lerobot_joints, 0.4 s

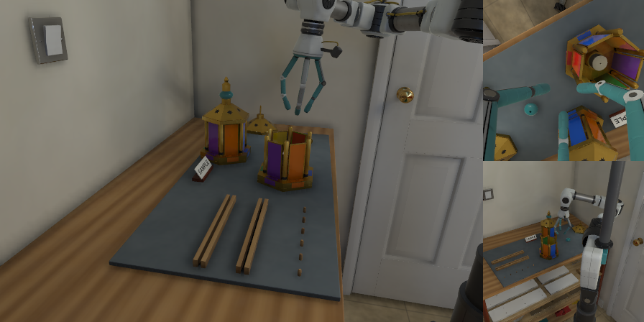R joints 104 107 -94 118 -93 95 -163, 312 -495 190, 9 -5 -99, 99 -9 10, 46, tips 0 -29 200, 25 15 200, -25 15 199. Torso joints 420. Base. Camera 915 326 441, -42 -82 -38, -89 45 2
{"j1.pos": 103.9, "j2.pos": 106.5, "j3.pos": -94.2, "j4.pos": 118.2, "j5.pos": -93.3, "j6.pos": 94.7, "j7.pos": -163.3, "grip.pos": 26, "thumb_x.pos": 0.0, "thumb_y.pos": -29.5, "thumb_z.pos": 199.8, "index_x.pos": 25.4, "index_y.pos": 14.9, "index_z.pos": 199.6, "middle_x.pos": -25.3, "middle_y.pos": 14.7, "middle_z.pos": 199.4, "t1.pos": 420.4, "forward.pos": 0.0, "left.pos": 0.0, "turn_left.pos": 0.0}

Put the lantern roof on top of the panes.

{"j1.pos": 103.9, "j2.pos": 112.3, "j3.pos": -95.6, "j4.pos": 102.3, "j5.pos": -95.3, "j6.pos": 93.8, "j7.pos": -161.6, "grip.pos": 27, "thumb_x.pos": 0.0, "thumb_y.pos": -28.9, "thumb_z.pos": 199.7, "index_x.pos": 25.2, "index_y.pos": 14.4, "index_z.pos": 199.6, "middle_x.pos": -25.0, "middle_y.pos": 14.4, "middle_z.pos": 199.2, "t1.pos": 422.1, "forward.pos": 0.0, "left.pos": 0.0, "turn_left.pos": 0.0}
